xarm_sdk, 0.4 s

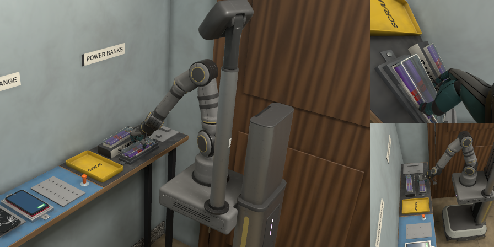R 449 -29 44, 7 -31 -95, 100 -1 8, 27, tips 12 13 104, 12 68 105, 5 38 53. Base. Camera -626 1266 953, 49 -76 -43, -83 -56 5
arm.set_servo_cartesian([448.7, -29.2, 44.3, 175.1, 18.0, 87.7])
arm.set_gripper_position(287)
arm.move_thumb(12.4, 13.0, 104.3)
arm.move_index(12.1, 67.8, 105.1)
arm.move_middle(5.0, 37.8, 53.1)
base.move(0.0, 0.0, 0.0)

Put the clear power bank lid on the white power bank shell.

arm.set_servo_cartesian([448.9, -30.5, 38.7, 175.1, 18.0, 87.7])
arm.set_gripper_position(125)
arm.move_thumb(13.0, 29.8, 101.4)
arm.move_index(13.8, 51.2, 102.3)
arm.move_middle(5.0, 37.8, 53.0)
base.move(-0.1, 0.1, 0.0)
